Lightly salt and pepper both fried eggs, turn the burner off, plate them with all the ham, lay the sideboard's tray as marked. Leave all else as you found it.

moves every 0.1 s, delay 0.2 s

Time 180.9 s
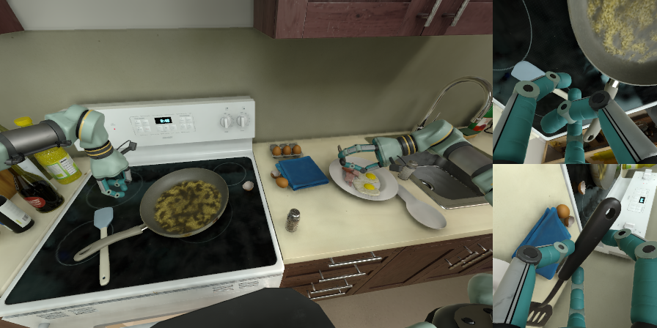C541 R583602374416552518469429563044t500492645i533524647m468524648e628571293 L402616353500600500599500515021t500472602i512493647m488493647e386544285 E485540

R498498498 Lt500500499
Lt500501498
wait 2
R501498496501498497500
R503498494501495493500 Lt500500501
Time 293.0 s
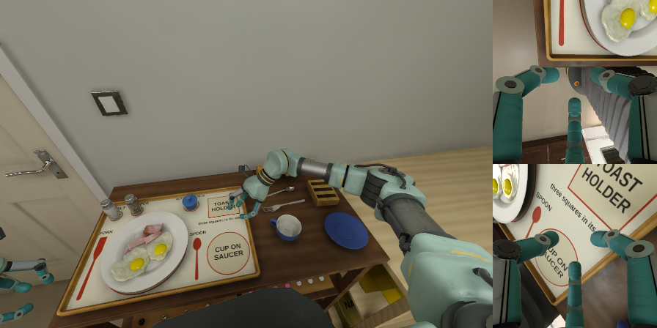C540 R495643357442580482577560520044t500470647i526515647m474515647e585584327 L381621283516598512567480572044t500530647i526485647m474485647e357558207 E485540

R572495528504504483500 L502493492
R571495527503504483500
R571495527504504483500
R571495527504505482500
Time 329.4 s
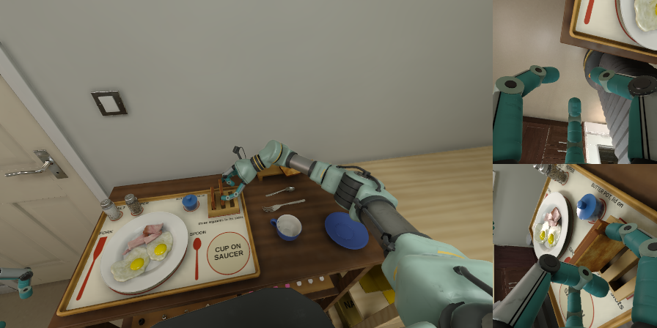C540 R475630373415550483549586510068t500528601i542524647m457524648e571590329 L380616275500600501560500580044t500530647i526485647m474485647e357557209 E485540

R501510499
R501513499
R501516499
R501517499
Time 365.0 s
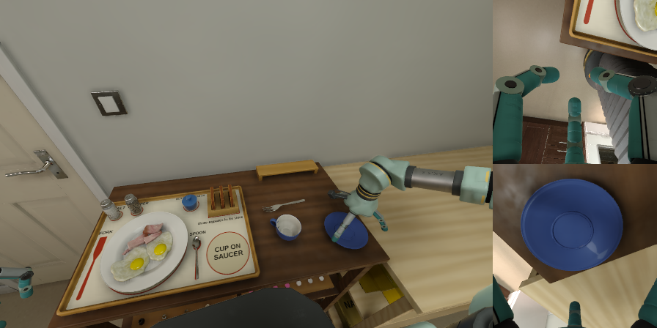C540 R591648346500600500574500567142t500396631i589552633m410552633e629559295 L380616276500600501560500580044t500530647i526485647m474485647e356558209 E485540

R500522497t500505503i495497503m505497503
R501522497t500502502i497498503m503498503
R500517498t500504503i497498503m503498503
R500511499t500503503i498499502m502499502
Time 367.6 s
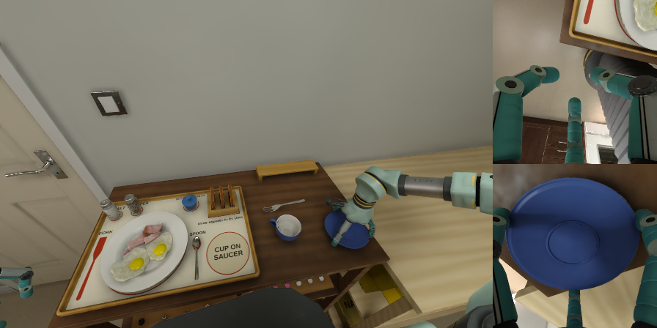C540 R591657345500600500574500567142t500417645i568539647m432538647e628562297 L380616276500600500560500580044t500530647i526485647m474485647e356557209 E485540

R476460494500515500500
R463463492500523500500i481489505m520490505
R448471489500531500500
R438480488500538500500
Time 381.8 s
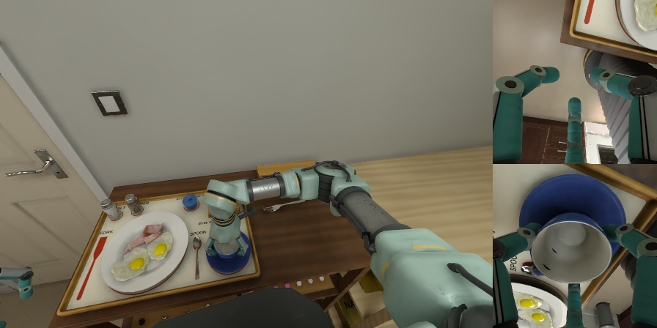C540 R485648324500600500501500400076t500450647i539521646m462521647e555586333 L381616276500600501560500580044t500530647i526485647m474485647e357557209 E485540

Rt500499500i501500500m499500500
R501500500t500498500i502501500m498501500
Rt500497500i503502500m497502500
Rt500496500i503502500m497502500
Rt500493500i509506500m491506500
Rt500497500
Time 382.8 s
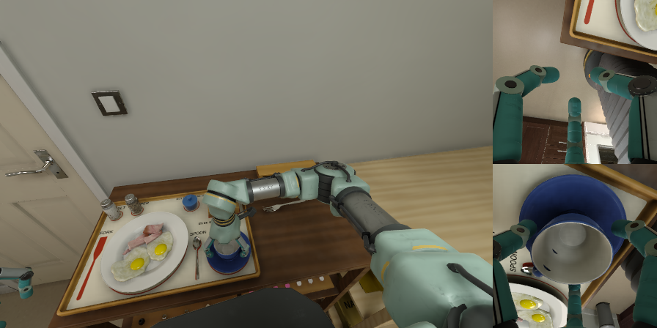C540 R485648325500600500501500400098t500443647i549528647m451528647e555586333 L381616276500600501560500580044t500530647i526485647m474485647e357557209 E485540

R501498499
R502495499
R502490499
R502481500
R503474501500499500500
R509469507500494500500
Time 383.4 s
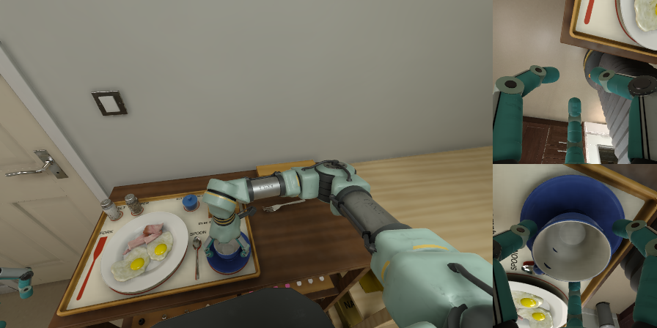C540 R485646324500600500501500400098t500443647i549528647m451528647e555585333 L381616276500600501560500580044t500530647i526485647m474485647e357557209 E485540

R517469514500488500500
R529476526500480500500
R539485535500472500500
R548496543500467500500
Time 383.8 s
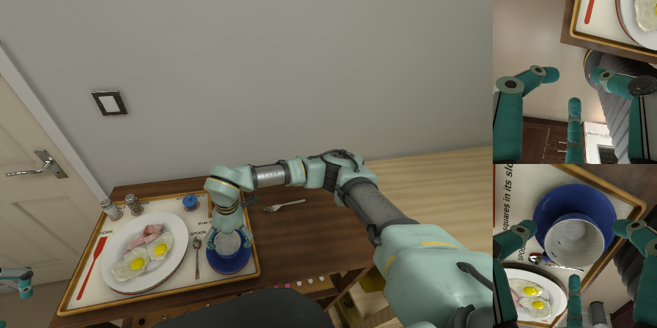C540 R488637328500600500509500400098t500443647i549528647m451528647e558578335 L381616276500600501560500580044t500530647i526485647m474485647e357557209 E485540

R552505546500464500500
R553511548500462500500
R553514548500461500500
R553515548500461500500
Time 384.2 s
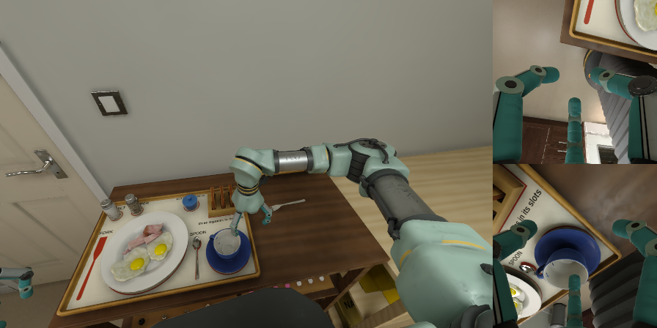C540 R503636342500600500545500411098t500443647i549528647m451528647e571570335 L381616276500600501560500580044t500530647i526485647m474485647e357557209 E485540

R553515549501462500500
R553516548501462500500
R552517547501463500500
R546518541500466500500
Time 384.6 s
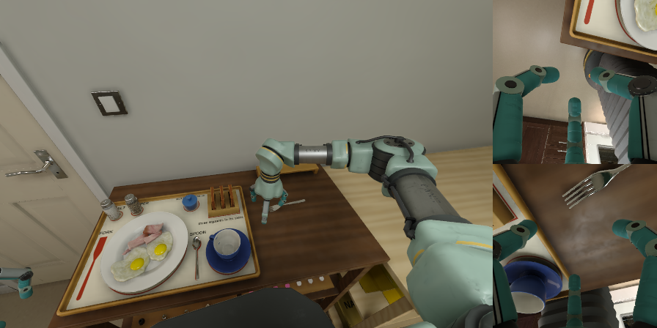C540 R520641358500600500579500439098t500443647i549528647m451528647e583567332 L380616276500600501560500580044t500530647i526485647m474485647e356557209 E485540

R538517535500472500500
R527514523501480500500
R516510514501488500500
R508506505501494500500
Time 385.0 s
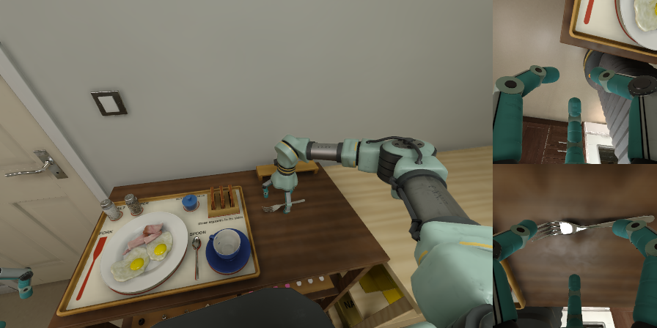C540 R535648372500600499596500471098t500443647i549528647m451528647e587567330 L380616275500600501560500580044t500530647i526485647m474485647e356557209 E485540

R503502501
hold
hold
Rm500501500
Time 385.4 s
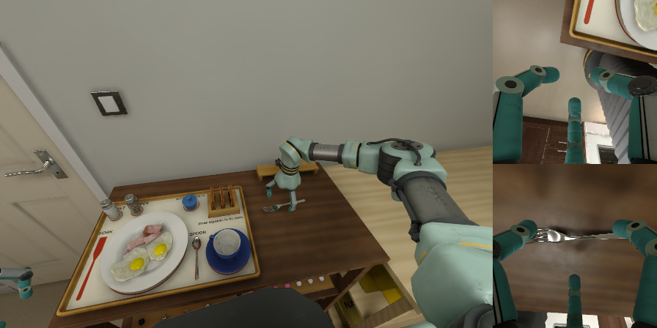C540 R538650375500600500598500479098t500443647i549528647m451528647e588568330 L380616275500600501560500580044t500530647i526485647m474485647e356557209 E485540

Rt500496501i503502501m497503501
Rt500488502i510506501m490506501
Rt500481501i517510501m483510501
R501499499t500483500i518511499m482510499
Rt500487498
hold
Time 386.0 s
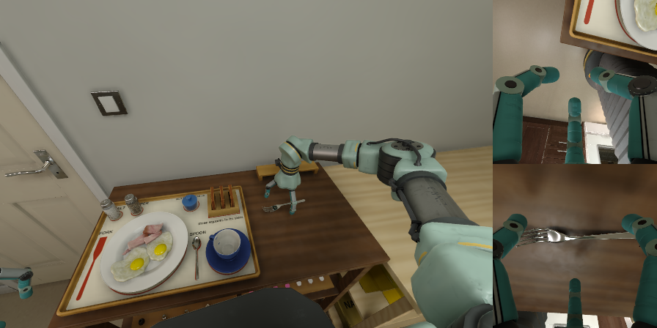C540 R538650375500600500598500479129t500428648i563536648m437536648e588568330 L380616275500600501560500580044t500530647i526485647m474485647e356557209 E485540

hold
hold
Rt500501499i502501498m498501498
Rt500509503i493496502m507496502
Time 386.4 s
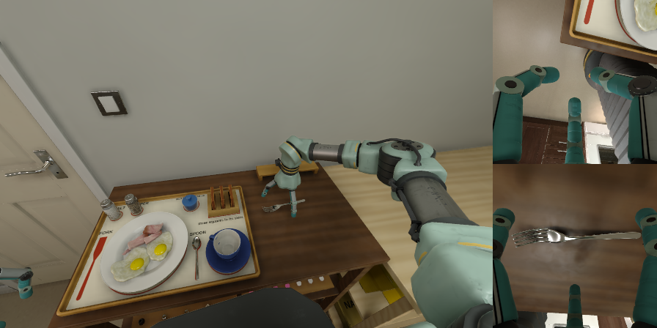C540 R538650375500600500598500479142t500418646i571541647m429541647e588568330 L380616275500600501560500580044t500530647i526485647m474485647e356557209 E485540

Rt500512504i491495503m509495503
Rt500512504i491495503m509495503
Rt500513504i491495503m509495503
Rt500513503i491495502m509495502
Rt500513502i491495502m509495502
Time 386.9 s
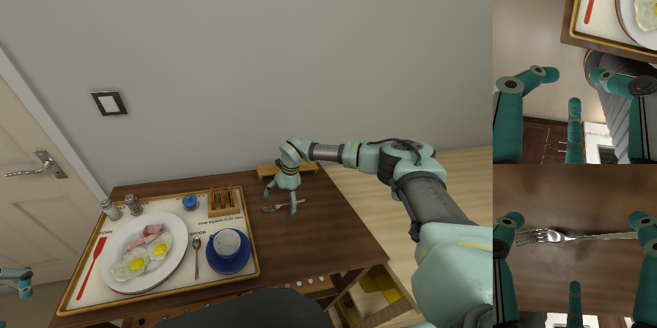C540 R538650375500600500598500479129t500429650i564537649m437537649e588568330 L380616275500600501560500580044t500530647i526485647m474485647e356557209 E485540

Rt500513502i491495502m509495502
Rt500513501i491495501m509495501
Rt500513500i491495501m509495501
Rt500513500i491495501m509495501
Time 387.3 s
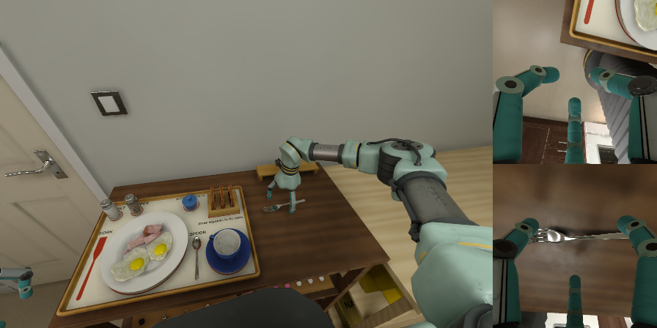C540 R538650375500600500598500479106t500443653i555532651m445532651e588568330 L380616275500600501560500580044t500530647i526485647m474485647e356557209 E485540

Rt500512499i491495500m509495500
Rt500511499i491495500m509495500
Rt500508498i491495500m509495500
R501501499t500506498i491495499m509495499
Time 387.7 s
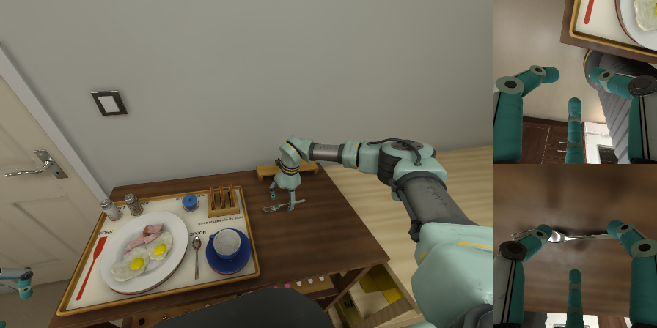C540 R538650375500600500598500479076t500462654i543525652m457525653e588568330 L380616275500600501560500580044t500530647i526485647m474485647e356557209 E485540

R501504500t500505498i491495499m509495499
R501510500t500505498i491495499m509495499
R501515500t500505497i491495498m509495498
R501518500t500504497i492495498m508495498
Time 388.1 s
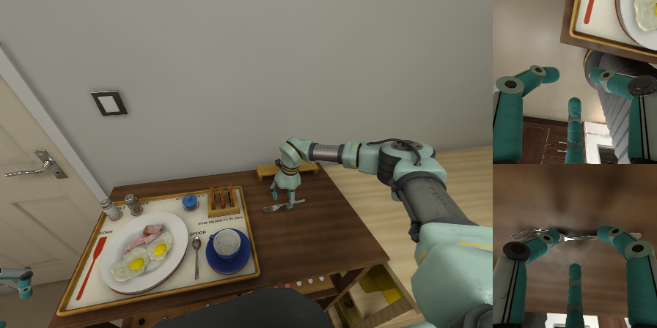C540 R538650375500600500598500479054t500471651i533519651m468519652e588568330 L380616275500600501560500580044t500530647i526485647m474485647e356557209 E485540

R501518499t500504497i493496498
R501514499t500503498i495497498m504497498
R501509499i496498498m503498498
Ri497498498m503498498
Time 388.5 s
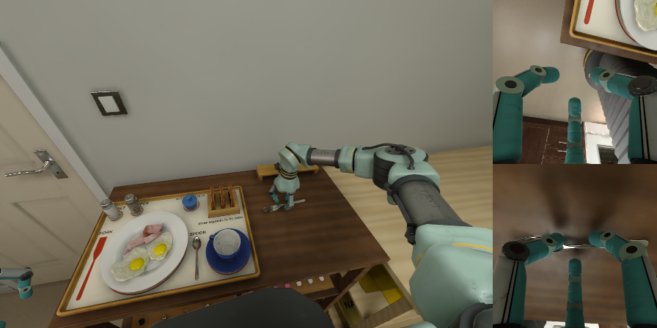C540 R538656375500600500598500479035t500477648i523514650m477513650e586572330 L380616275500600501560500580044t500530647i526485647m474485647e356557209 E485540

R500501499m503499498
Rm503499498
Rm502499499
R501499499
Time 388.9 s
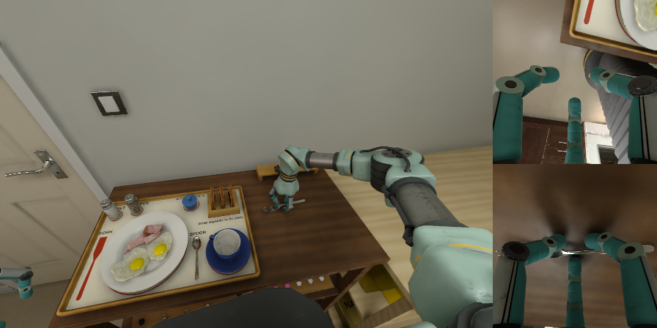C540 R538659375500600500598500479028t500479646i519511647m481511647e586573330 L380616275500600501560500580044t500530647i526485647m474485647e356557209 E485540

hold
Rt500504500i495497499m503498500
Rt500505500m504498500
Rt500505500i495497500m504498500
Rt500505500i496498500m504497500
Rt500505500i496498500m504497500
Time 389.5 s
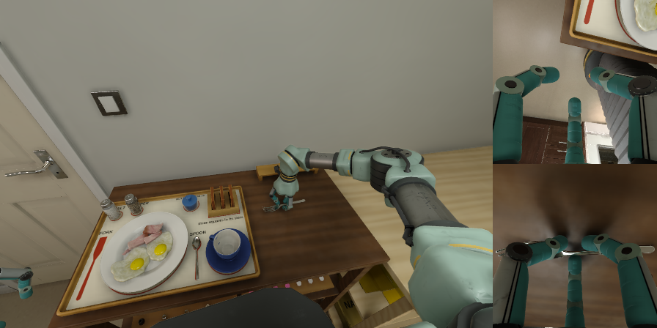C540 R538659375500600500598500479019t500483647i515509646m485509647e586573330 L380616275500600501560500580044t500530647i526485647m474485647e356557209 E485540

Rt500505500i495497500m504497500
Rt500505500m500500499
Rt500505500i495497500
Rt500505499i494497499m500500499
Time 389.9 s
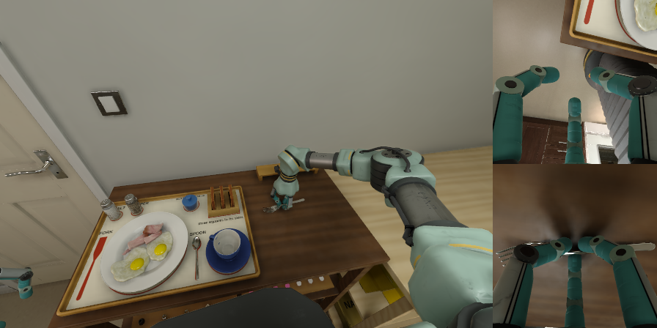C540 R538659375500600500598500479011t500488647i511506647m487507647e586573330 L380616275500600501560500580044t500530647i526485647m474485647e356557209 E485540

Rt500506500
Rt500502499i497499498m503498499
Rt500504497i493497495m508496496
R501499499t500507495i489494493m512493494
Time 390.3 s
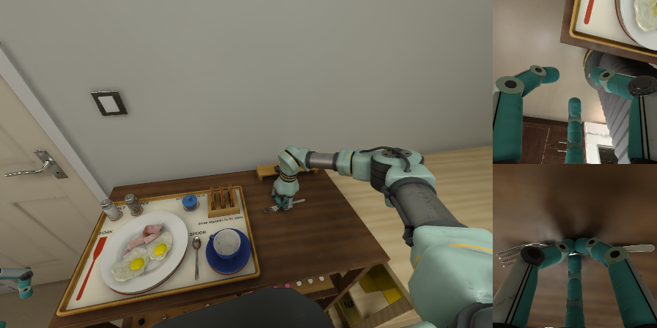C540 R538659375500600500598500479006t500493647i508504647m486508647e586573330 L380616275500600501560500580044t500530647i526485647m474485647e356557209 E485540

Ri489494493
Rt500507496m511494494
hold
hold
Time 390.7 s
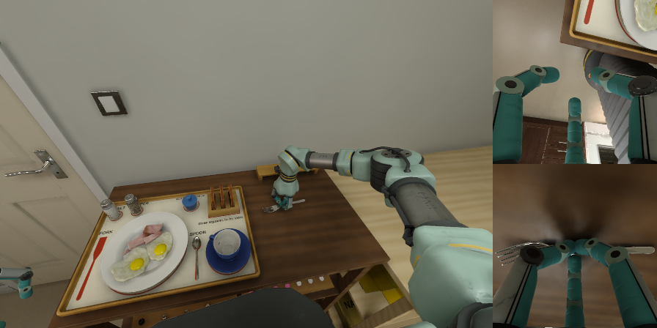C540 R538659375500600500598500479003t500493646i506503646m487507646e586573330 L380616275500600501560500580044t500530647i526485647m474485647e356557209 E485540

R501495499
R501490499
R501481499
R500473499
R498464498500502500500
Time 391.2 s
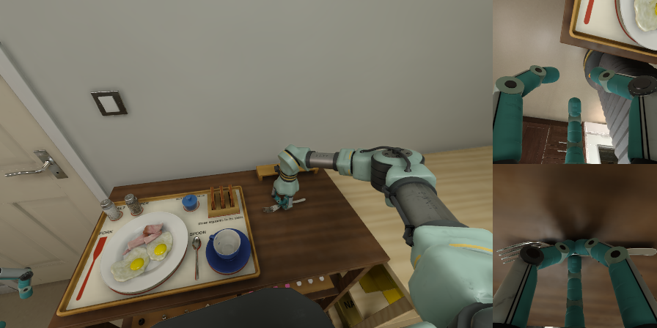C540 R538658375500600500598500479003t500493646i506503646m487507646e586573330 L380616275500600501560500580044t500530647i526485647m474485647e356557209 E485540

R493458496500505500500
R483455492500512500500
R471456488500520500500
R456462483500530500500
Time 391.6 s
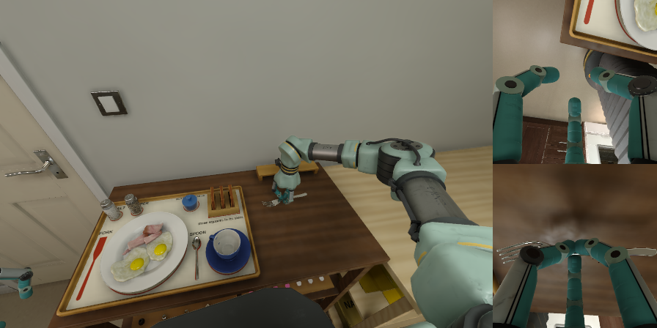C540 R537648375500600500597500477003t500493646i506503646m487507646e588567330 L380616275500600501560500580044t500530647i526485647m474485647e356557209 E485540

R443470479500538500500
R434480476499544500500
R430487474500548500500
R428492473500550500500
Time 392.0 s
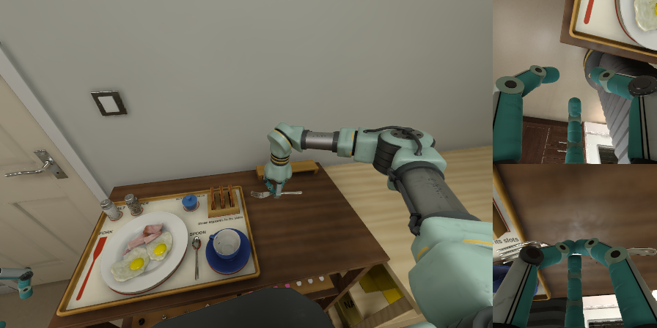C540 R524635370500600500586500450003t500493646i506503646m487507646e583561333 L380616275500600501560500580044t500530647i526485647m474485647e356557209 E485540

R428494473500550500500
R428495472500551500500e438517506
R428495472500551500500
R428495472500551500500
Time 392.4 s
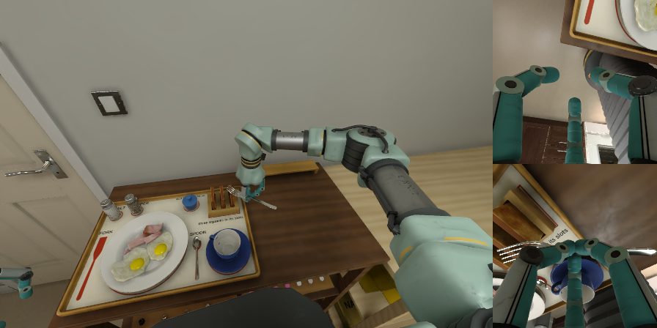C540 R500632362500600500547500412003t500493646i506503646m487507646e566564337 L380616275500600500560500580044t500530647i526485647m474485647e357557209 E485540

R428496473500550500500
R430500473500549500500
R433505474501547501500
R444514478501540501500
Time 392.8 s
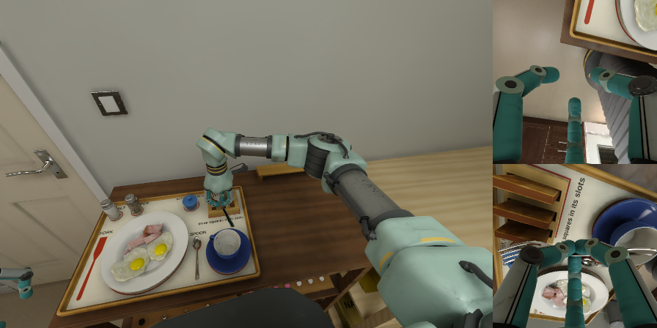C540 R476631353501600500490500400003t500493646i506503646m487507646e544569337 L381616275500600501560500580044t500530647i526485647m474485647e357557209 E485540

R457520483501532501500
R474521489500520500500
R487518493500511500500
R496510497
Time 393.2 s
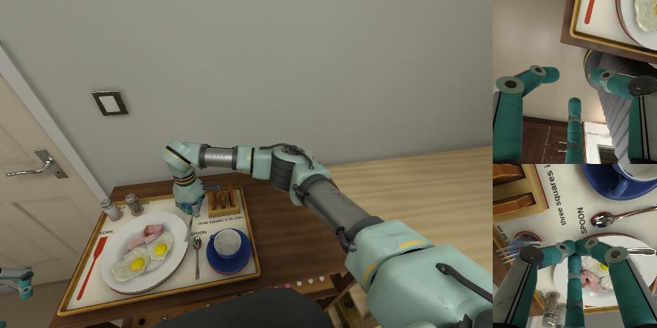C540 R456635345501600500445500417003t500493646i506503646m487507646e525574332 L381616275500600501560500580044t500530647i526485647m474485647e357557209 E485540

hold
hold
hold
B500501501
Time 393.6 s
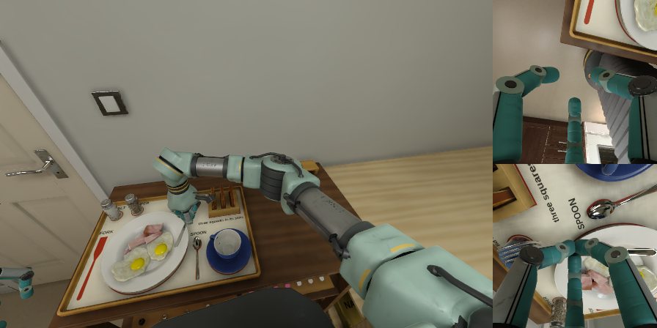C540 R452640344501600500437500422003t500493646i506503646m487507646e521578330 L381616276500600501560500580044t500530647i526485647m474485647e357557209 E485540

B502507510
B506518525
B510530544
L494502498500500499500 B512541558
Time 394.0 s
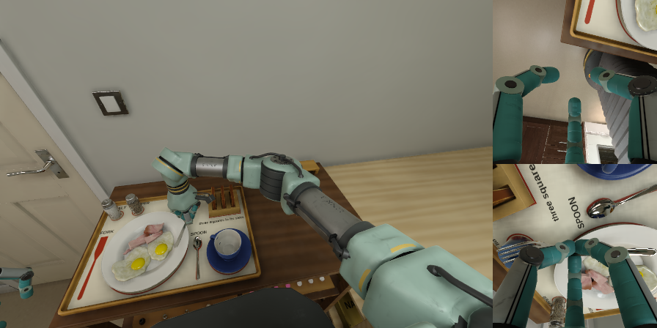C540 R452640344501600500437500422003t500493646i506503646m487507646e520578329 L380616276499600500560500580044t500530647i526485647m474485647e356557209 E485540

R493500498 L493502498 B513548567
B514551570
L501498497 B513547567
B511540557
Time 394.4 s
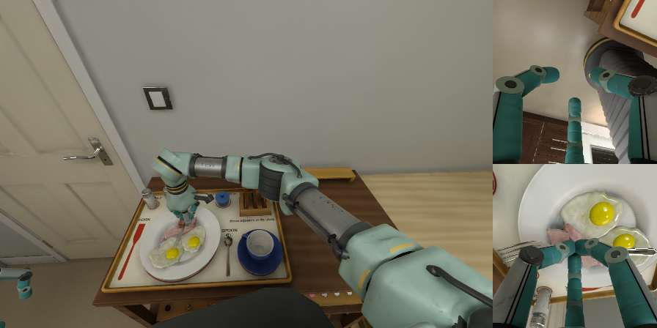C541 R451640343501600499437500422003t500493646i506503646m487507646e519578328 L379616275500600500560500580044t500530647i526485647m474485647e356557208 E485540

B509529542
B505517524
hold
R505499501500501501500
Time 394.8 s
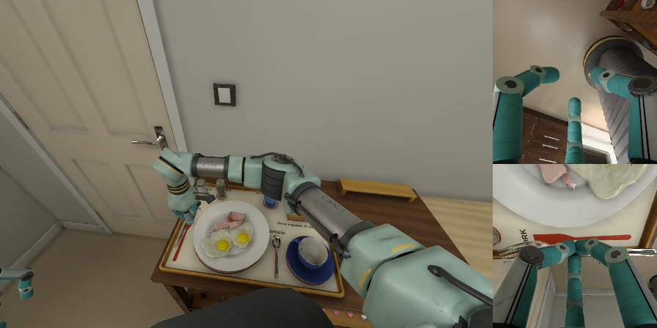C540 R454640344502600500437501422003t500493646i506503646m487507646e525578330 L383616275501600501560499580044t500530647i526485647m474485647e360557209 E485540

hold
hold
hold
L496501498
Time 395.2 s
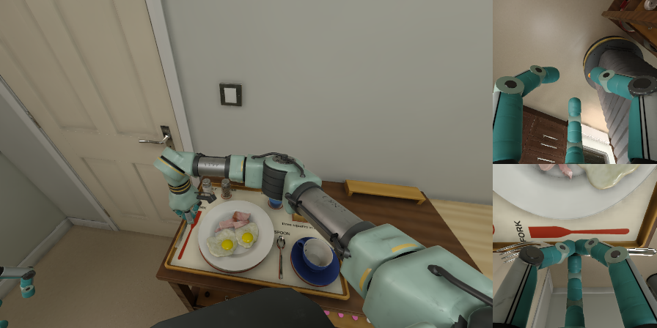C540 R452640344500600500437500423003t500493646i506503646m487507646e521578330 L381615276500600501560500580044t500530647i526485647m474485647e356558209 E485540

hold
hold
hold
hold
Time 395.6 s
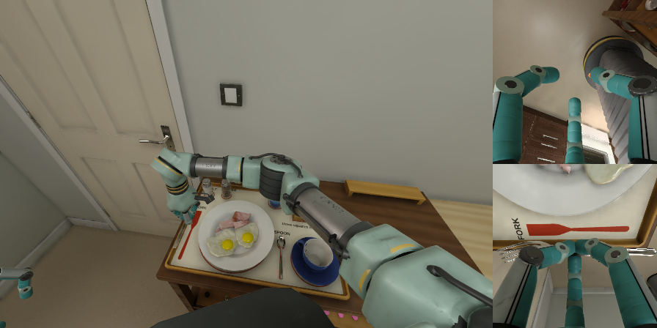C540 R452640344501600500437501423003t500493646i506503646m487507646e521578330 L381616275500600500560500580044t500530647i526485647m474485647e358557209 E485540

hold
hold
R500503499
R500508499
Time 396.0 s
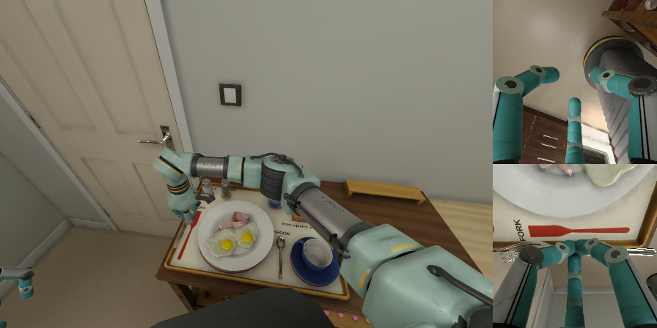C540 R452640344501600500436500423003t500493646i506503646m487507646e521578330 L381616276500600500560500580044t500530647i526485647m474485647e357557209 E485540

R500518499
R500526499
R499532499
R499533500
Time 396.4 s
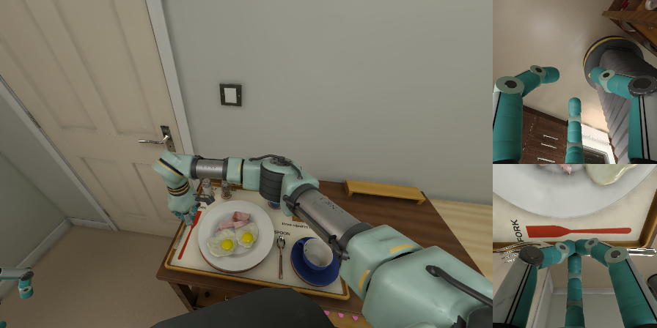C540 R452642344501600500437500423003t500493646i506503646m487507646e521580329 L381616275500600500560500580044t500530647i526485647m474485647e357557209 E485540

R500529499e492513492
R501522499e494508494
R502513499e495503497
R502507499
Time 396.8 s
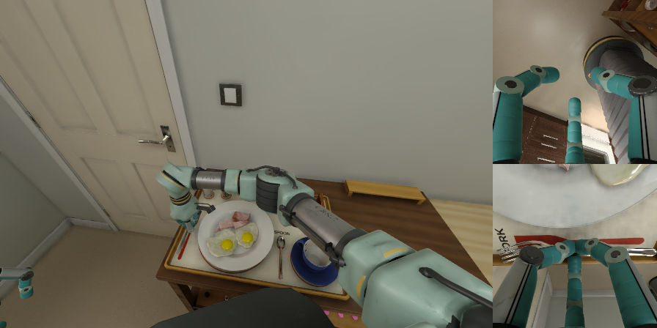C540 R451653344501600500437500423003t500493646i506503646m487507646e518586326 L381616275500600500560500580044t500530647i526485647m474485647e357557209 E485540

hold
hold
hold
hold
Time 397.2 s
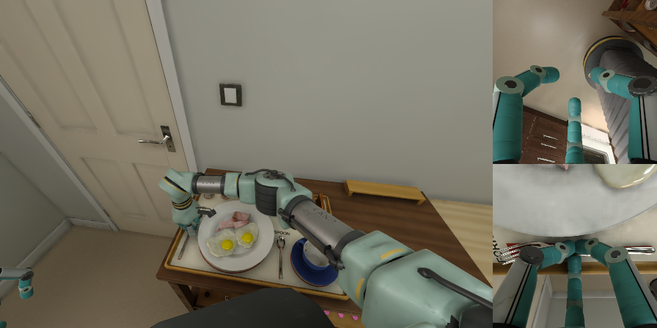C540 R451657344501600500437500423003t500493646i506503646m487507646e518587325 L381616276500600500560500580044t500530647i526485647m474485647e357557209 E485540

R501498499
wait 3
Rt500497499i502502500m497502500
hold
Rt500497500i502502500
Rt500496500i503502500
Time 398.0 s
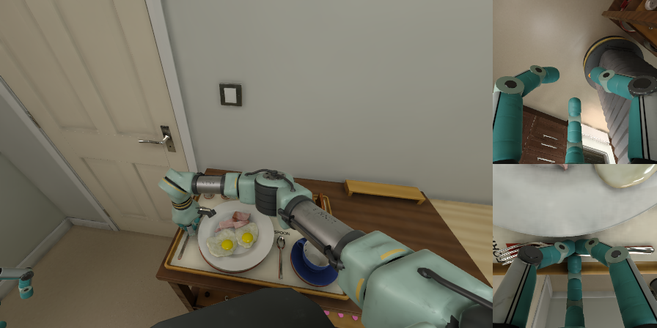C540 R451658344501600500437500423006t500492645i507504646m486508646e518587325 L381616275500600500560500580044t500530647i526485647m474485647e357557209 E485540

R502498499t500495501
Rt500495501i503501500m501499500
Rt500494501i503501500
Rt500495501i503502500
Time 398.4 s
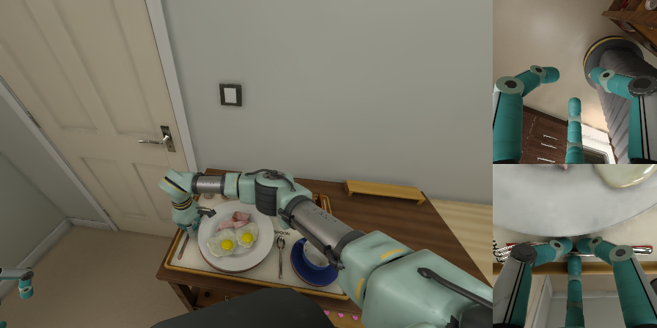C540 R451657344501600500437500423013t500487645i510506646m484509646e518587325 L381616276500600500560500580044t500530647i526485647m474485647e357557209 E485540

Ri503502501m501500500
Ri504502501
Ri504502501
hold
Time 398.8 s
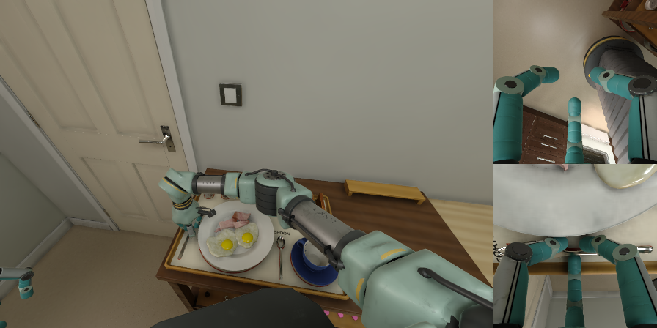C540 R451657344501600500437500423018t500482646i513508646m485508646e518587326 L381616276500600500560500580044t500530647i526485647m474485647e357557209 E485540

hold
R501493499
R501487499
R501477499
R502472499
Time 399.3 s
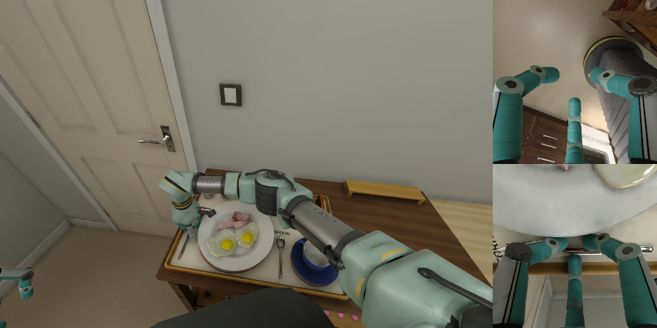C540 R451657344501600500437500423020t500481647i517509647m485508646e518587326 L381616276500600500560500580044t500530647i526485647m474485647e357557209 E485540

R501472499
R502477499
R501485499
hold
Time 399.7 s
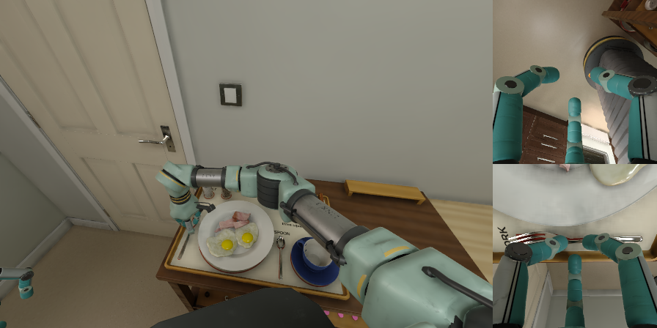C540 R451651344501600500436500423020t500481647i517509647m486508646e519582328 L381616275500600500560500580044t500530647i526485647m474485647e357557209 E485540

hold
hold
R508496498t500496500i503502500m495503500 Lt500504500i504498500m496498500
R516493498t500488500i510506500m488507500 Lt500513500i511494500m489494500
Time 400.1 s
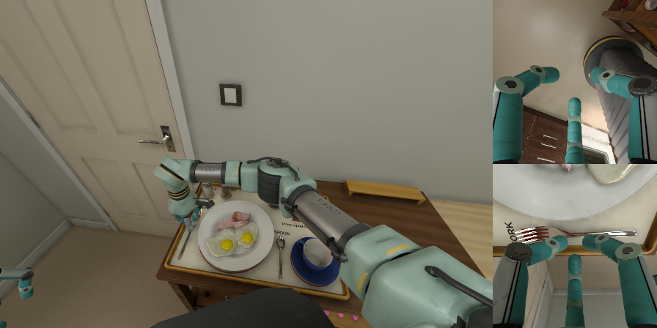C540 R451646344501600500436500423020t500481647i517509647m486508646e519580329 L381616276500600500560500580044t500530647i526485647m474485647e357557209 E485540

R531487497t500480500i517510500m481511500 Li511494500
R545481495t500480500i518510500m481511501
R559475493
R569471492
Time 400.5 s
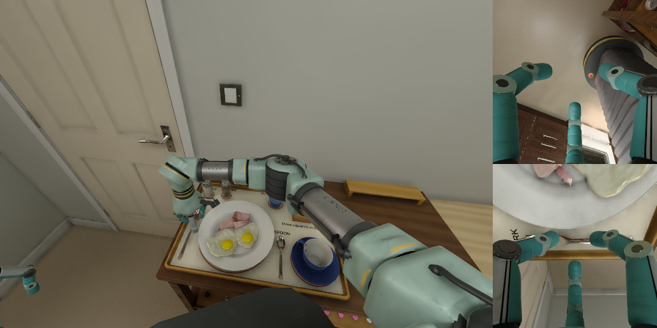C540 R457644344501600500437501423049t500466647i528516647m472516646e524579330 L381616275500600500560500580065t500541647i535480647m465480647e357557209 E485540

R574469492
R575469491
R575468491
R575469491
